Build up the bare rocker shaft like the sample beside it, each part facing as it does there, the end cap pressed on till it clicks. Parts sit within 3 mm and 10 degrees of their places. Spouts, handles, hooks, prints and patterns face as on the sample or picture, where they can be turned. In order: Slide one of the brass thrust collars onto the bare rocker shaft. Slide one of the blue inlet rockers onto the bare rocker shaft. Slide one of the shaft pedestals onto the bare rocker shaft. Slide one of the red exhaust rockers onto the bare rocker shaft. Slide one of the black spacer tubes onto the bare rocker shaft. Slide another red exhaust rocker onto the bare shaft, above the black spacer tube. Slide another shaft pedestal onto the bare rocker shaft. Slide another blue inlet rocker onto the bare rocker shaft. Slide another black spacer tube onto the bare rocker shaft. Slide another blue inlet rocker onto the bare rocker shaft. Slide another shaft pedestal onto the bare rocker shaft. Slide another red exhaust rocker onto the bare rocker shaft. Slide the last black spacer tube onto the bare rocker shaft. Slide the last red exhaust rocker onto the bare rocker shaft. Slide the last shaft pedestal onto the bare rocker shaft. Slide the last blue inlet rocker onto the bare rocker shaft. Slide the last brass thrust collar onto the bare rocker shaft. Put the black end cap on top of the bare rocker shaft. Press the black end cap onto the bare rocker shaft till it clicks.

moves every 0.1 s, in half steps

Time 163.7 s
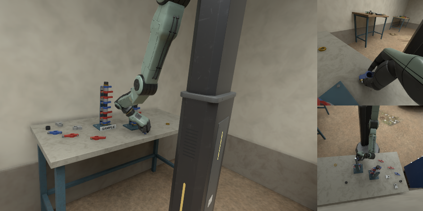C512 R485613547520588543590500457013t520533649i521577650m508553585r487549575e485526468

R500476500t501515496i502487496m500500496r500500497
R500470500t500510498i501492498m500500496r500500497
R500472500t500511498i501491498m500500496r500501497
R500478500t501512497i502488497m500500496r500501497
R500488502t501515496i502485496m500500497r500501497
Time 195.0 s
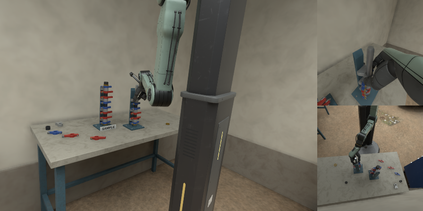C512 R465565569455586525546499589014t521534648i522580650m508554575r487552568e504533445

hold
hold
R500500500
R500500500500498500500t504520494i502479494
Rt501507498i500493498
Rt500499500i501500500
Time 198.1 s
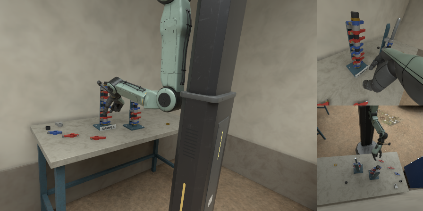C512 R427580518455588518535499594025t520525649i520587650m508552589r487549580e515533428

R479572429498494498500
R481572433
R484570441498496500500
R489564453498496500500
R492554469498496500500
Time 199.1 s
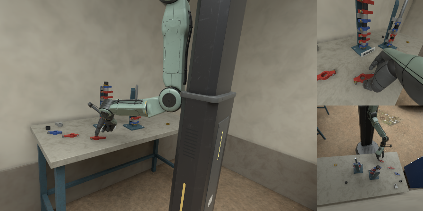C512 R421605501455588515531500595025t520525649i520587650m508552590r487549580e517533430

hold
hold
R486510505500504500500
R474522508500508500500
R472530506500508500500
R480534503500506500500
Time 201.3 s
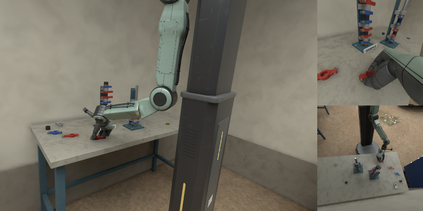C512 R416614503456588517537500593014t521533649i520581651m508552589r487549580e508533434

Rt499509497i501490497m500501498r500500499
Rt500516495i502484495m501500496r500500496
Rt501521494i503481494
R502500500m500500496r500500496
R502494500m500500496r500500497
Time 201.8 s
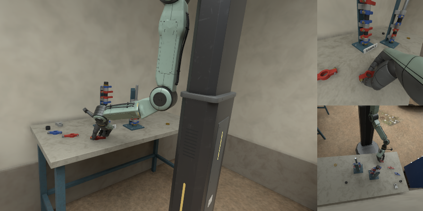C512 R416614503456588517537500593012t521534649i521578650m508552585r487549575e508534434

R502486500t500517496i502485496m500500496r500500497
R500476500t501511498i501490498m500500496r500501497
R500470500t501509498i501492498m500500496r500501497
R500472500t501510498i501490498m500500496r500501497
R500478500t502512497i502488497m500500497r500501497
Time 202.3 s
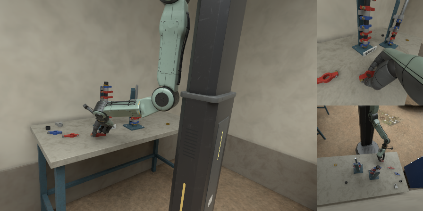C512 R416608503456588517537500593013t520534649i520579650m508552579r487550571e510533433

R500488500t502514496i502486496m500501498r500501497
Rt502516496i502484496m500501498r500501498
Rt502518495i503482495m500501499r500501499
Rt502519494i503481494
R502496504
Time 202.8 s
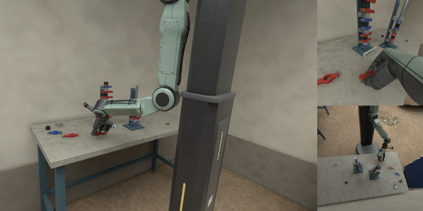C512 R416606503456588517537500593013t520535649i520579650m508554576r487551568e510533433

R509478513500498500500
R518458527500494500500
R527440538500490500500
R533426546500490500500
R536420552500490500500
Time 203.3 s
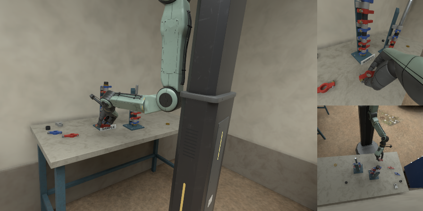C512 R421596510455588514531500595013t520534648i520579650m508554576r487551568e515533429

R536420554502490500500
R536420552502488500500
R538418551502488500500
R538420551502490500500
R536420554500490500500
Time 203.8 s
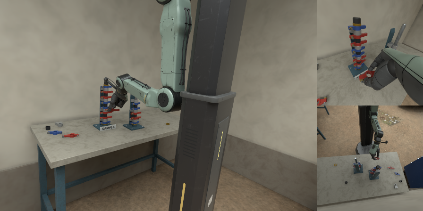C512 R432571525453588509520500598013t520534648i520579650m508554576r487551568e514533426

R536420554500488498500
R536418552502488498500
R536418552502490500500
R536420554500490500500
R536422554500488500500
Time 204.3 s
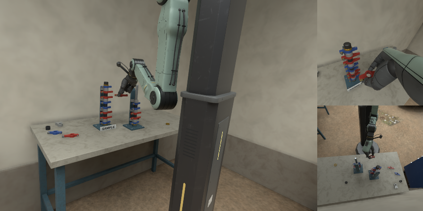C512 R442549540453588504509500600013t520534648i520579650m508554576r487551568e506533436

R538422555500488498500
R540424557500488498500t503519495
R540426559500488500500
R542434561500488500500
R545444563500488500500
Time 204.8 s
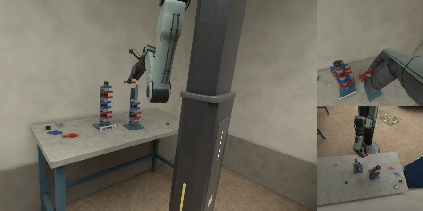C512 R454528555453588498497500600013t521534649i520579650m508554576r487551568e501531458

R540464559500490500500
R536484554500492498500
R531506544502494500500
R527522536502496500500
R516526523500498500500
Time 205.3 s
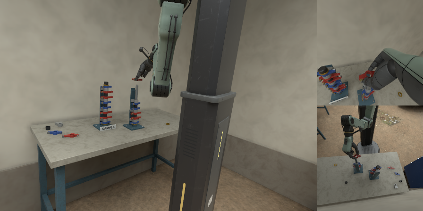C512 R464526569453588495489500599013t521534649i520579650m508554576r487551568e504526472

R507522510500498500500
R502516502
R500510500
R500504498
hold
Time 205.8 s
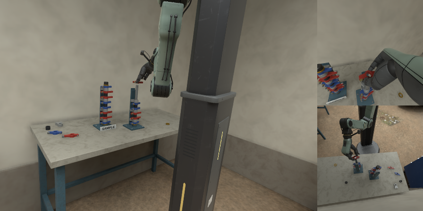C512 R465530570453588494488500599013t521534649i520579650m508554576r487551568e504527471

R500500500
hold
hold
R500508500
R500516502
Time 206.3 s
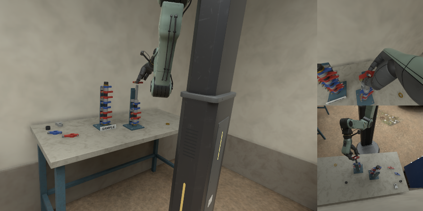C512 R465531570453588494488500599013t521534649i520579650m508554576r487551568e504527471

R500520502500498500500
R500520500
R502522498
R500524500
R498534500
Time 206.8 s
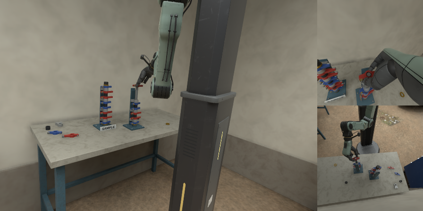C512 R465536570453588494487500599013t521534649i520578650m508554576r487551568e505528468

R500546500
R500562500
R500572500
R498568500
R500556500
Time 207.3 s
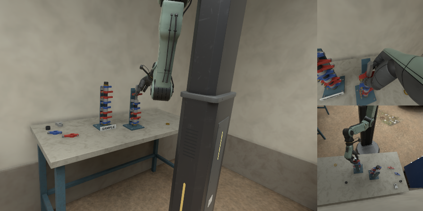C512 R465554570453588493487500599013t521534649i520578650m508554576r487551568e505530462

R500540500
R500526500
R500514500
hold
hold
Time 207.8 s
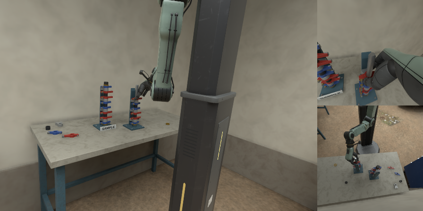C512 R465560570453588494487500599013t521534649i520578650m508554576r487551568e505530461

Rt502515496i502487497
Rt501505499i501496499
Rt500499500i500501500
hold
Rt500499500
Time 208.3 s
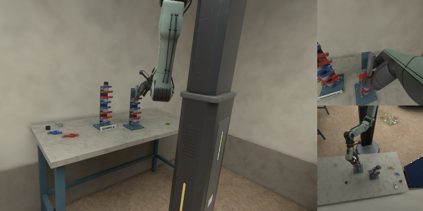C512 R465560570453588494487500599016t521532649i520580650m508554576r487551568e505530461

Ri500501500
Rt500497500i499503500
Rt499494500i499506500m500499504r500499503
Rm500499508r500498507
Rt499497500i500503500m500498509r500497508
R500496500i500501500m500500507r500498508
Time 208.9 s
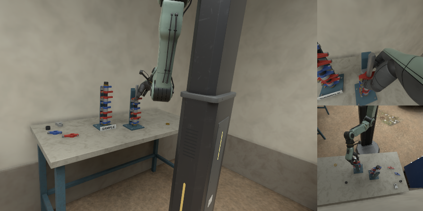C512 R465560570453588494487500599024t520526649i520586650m508552585r487549575e505530461

R502480500m500500503
R508462501t500501500m500500503r500500503
R526460504m499500503
R542466505r500500501
R546474497500502500500
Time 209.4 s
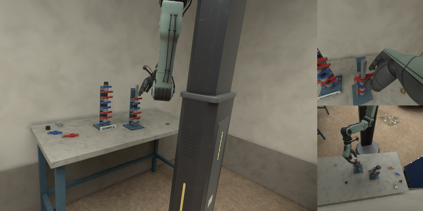C512 R471551571453588494487500599023t520527649i520586650m508552589r487548579e506529463

R539480483500504500500t500501500i500498500m500501501
R519482459498506498500t500504499i500497499m500501500
R495480436498508498500t500508499i501492499m500500498r500501498
R473482428500510498500t500501500i500499500m500500501r500501500
R457486429500510498500t500504499i500496499m500500499r500500499
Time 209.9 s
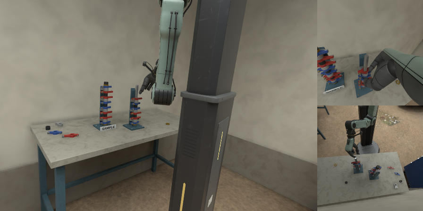C512 R473547559454589497494500600016t520532648i520582649m508552588r487549578e507532451

R437492434498510500500t499496501i499503501m500500502r500499501
R420500442498510502500
R408504448498508504500r500500501
R405504455500508504500
R403508459500510504500m500501500
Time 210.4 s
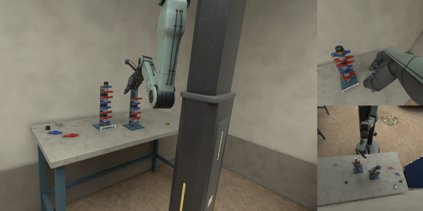C512 R448547542453588502505500600021t519528649i520585650m508552590r487548580e506533438

R403508461498508504500
R401510463498508506500
R401510467500508506500
R400510469500508504500
R400510471500508504500
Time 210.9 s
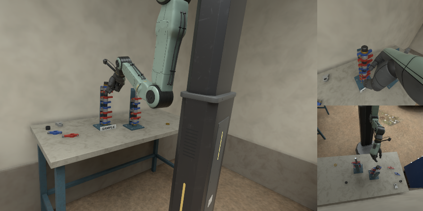C512 R423549534450587506513501599021t519528649i520585650m508552589r487548580e503533439

R398512473500508506500
R398512477500508506500
R400512479500506506500
R398512479500506506500
R396512481500508506500
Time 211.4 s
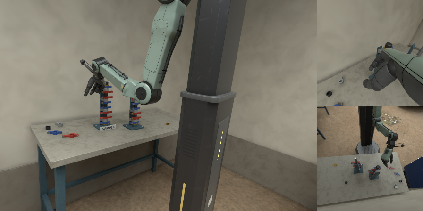C512 R394552528447584511520501598021t519528649i520585650m508552589r487548580e490531446

R397512483500508504500
R399514483502506504500
R399512485502506506500
R397512487500508506500
R397512489500508506500
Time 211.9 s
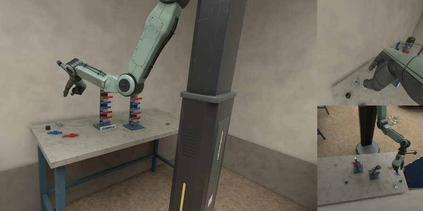C512 R362556524444581517529500596021t519528649i520585650m508553589r487548580e469525451

R401514489502506504500
R407512489502506504500
R421510492500506504500
R435508495500504504500
R456506497500502502500
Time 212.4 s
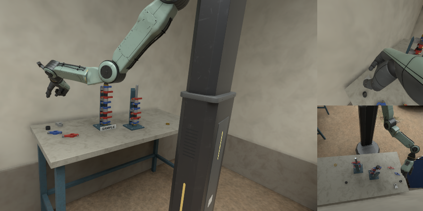C512 R340559522442579521533500594021t519528649i520585650m508553589r487548580e448513454

R474502498
R488500499
hold
hold
hold
R500506500e500506500
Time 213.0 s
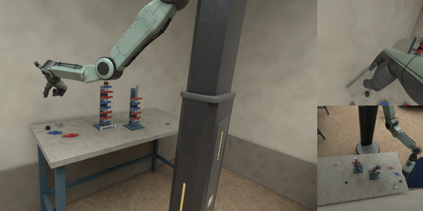C512 R337560522442579521534500594021t519528649i520585650m508553589r487548580e444509454

R500518500e500518500
R500528500e500530500
R500538500e500538500
R500546500e500540500
R500552500e500540500
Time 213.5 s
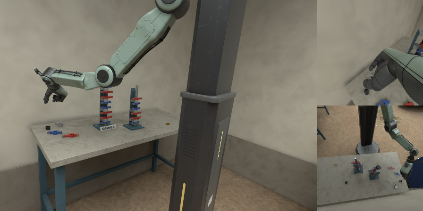C512 R337570522442579521534500594021t519528649i520585650m508553589r487548580e444518454

R500546500e500540500
R500540500e500540500
R500538500e500540500
R502540500e500540500
R502538500e500540500
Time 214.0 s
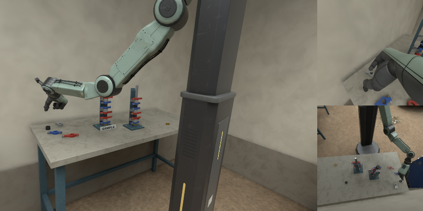C512 R337582522442579521534500594021t519528649i520585650m508553589r487548580e444529454

R500538500e500540500
R500540500e500540500
R500540500e500540500
R500538500e500540500
R500536500e500540500
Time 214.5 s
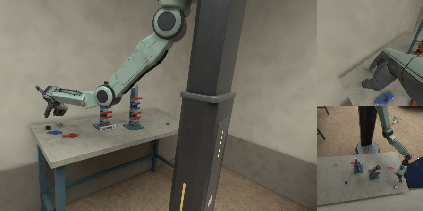C512 R337593522442579521534500594021t519528649i520585650m508553589r487548580e444540454

R500538500e500540500
R500540500e500540500
R500540500e500540500
R500536500e500540500
R500528500e502542500
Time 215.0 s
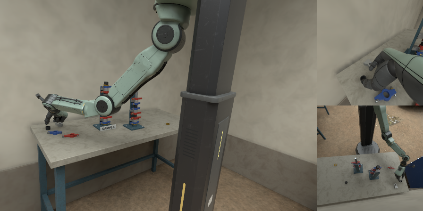C512 R337603522442579521534500594021t519528649i520585650m508553589r487548580e444551454

R500516500e502528500
hold
hold
hold
hold
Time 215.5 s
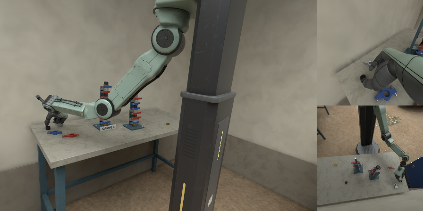C512 R337604522442579521534500594021t519528649i520585650m508553589r487548580e444555454

R486510505
R473522510
R471528512
R476532508
R488528503
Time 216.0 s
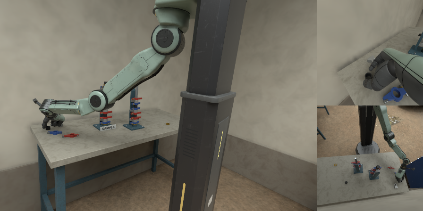C512 R330611524442579521534500594021t519528649i520585650m508553589r487548580e436546457

R498520500
R502512500
hold
hold
R500500500t500504500i500496500
Rt500507500i501493500
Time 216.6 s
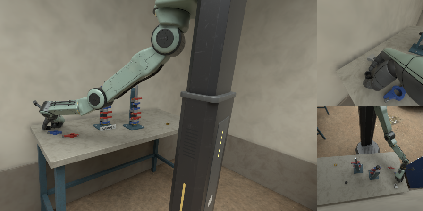C512 R330613524442579521534500594020t519529649i520584651m508553589r487548580e434544458

Ri501493500
Rt500506500i501493500
Rt500505500i500493500
Rt500502499i500497499
Rt501507497i501492497m500500499r500500499
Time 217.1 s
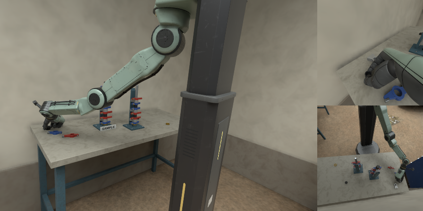C512 R330613524442579521534500594011t519535649i521577651m508553590r487548580e434544458

Rt501514496i502487496m500500496r500500496
R500498500t502517495i503485495
R500492500m500500496r500500496
R500486500m500500496r500500497
R500476500m500500496r500500497
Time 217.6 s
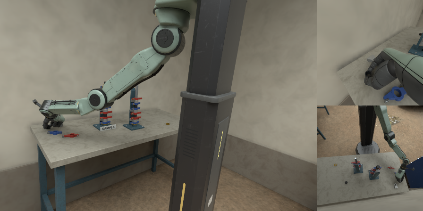C512 R330611524442579521534500594009t519536648i522576650m508553583r487548574e435545457

R500472500m500500496r500500497
R500474500m500500496r500501497
R500480500
R500488500m500500497r500501497
Rm500501497r500501497
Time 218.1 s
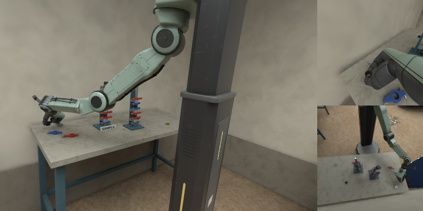C512 R330606524442579521534500594009t519536648i522576650m508553579r487550570e437547457

hold
hold
R520488499m500500499r500502499
R542478497
R556472496
R562468496
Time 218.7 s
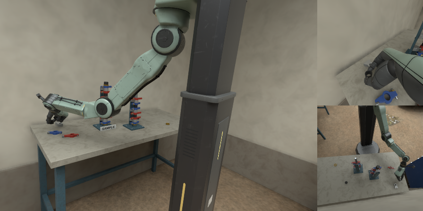C512 R338602524442579521534500594009t519536648i522576650m508554576r487552567e446555455

R566468495
R572464497
R580460496
R586458494
R590454494
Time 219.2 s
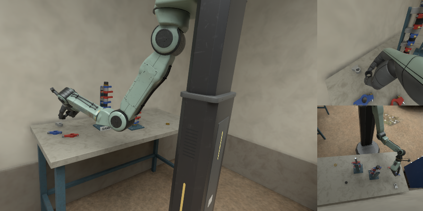C512 R359591522442579521534500594009t519536648i522576650m508554576r487552567e464567451

R594452493500498500500
R596452493
R596452495
R594452495
R594452495
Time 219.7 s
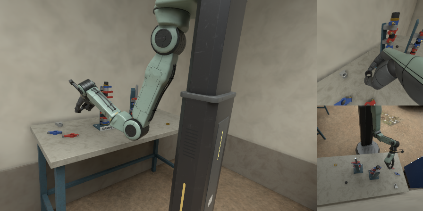C512 R385577520441579520533500595009t519536648i522576650m508554576r487552567e481575446

R594450499
R593450507
R591450514500498500500
R590448520t503515496i501485496
R590448528
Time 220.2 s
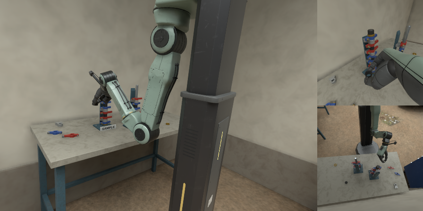C512 R411563521441578519532500595009t520536648i521576650m508554576r487552567e492577444

R587448536
R583448542
R578448549
R574450555
R572452561502500498500
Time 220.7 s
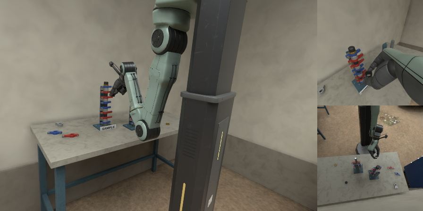C512 R431550532441578519532501595009t521536648i521576650m508554576r487552567e493576452

R569452565
R563452570500500500500
R559454574
R560454576500500498500
R558456576
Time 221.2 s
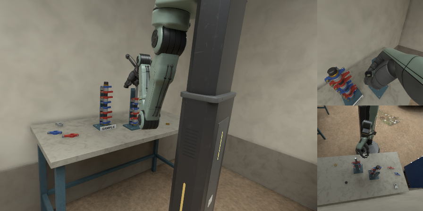C512 R450537551441578519531500595009t521536648i521576650m508554576r487552567e493569474

R553460570
R549464563502500500500
R540472549
R529482536
R518494523
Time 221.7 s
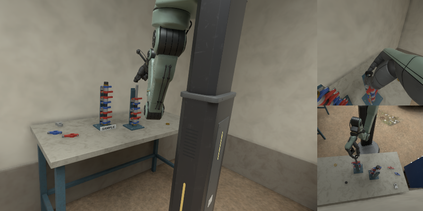C512 R464528568441579518530500595009t521536648i521576650m508554576r487552567e498562490

R507506512t500515496
R502510504
R500510500
R500506500
hold
